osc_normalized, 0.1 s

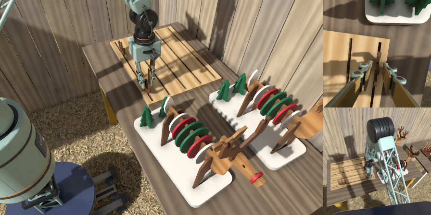R 665 76 85, 0 0 -100, -100 2 0, 29. Base. Camera 336 -698 875, 31 57 -76, 89 -46 1

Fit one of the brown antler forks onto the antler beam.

[0.001, 0.000, -0.004, 0.000, 0.000, 0.000, 1.00, 0.000, 0.000, 0.000]
